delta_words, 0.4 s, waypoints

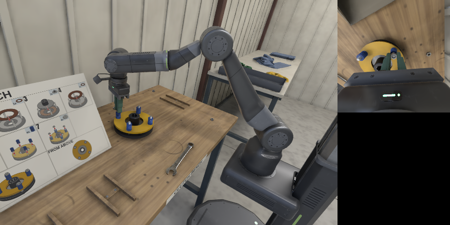R -167 447 774, 0 100 0, -59 0 81, 16. Base. Camera 536, 7 49 87, 99 -13 0

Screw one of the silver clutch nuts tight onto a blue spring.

R right 1 near 1 cw 28 open 15
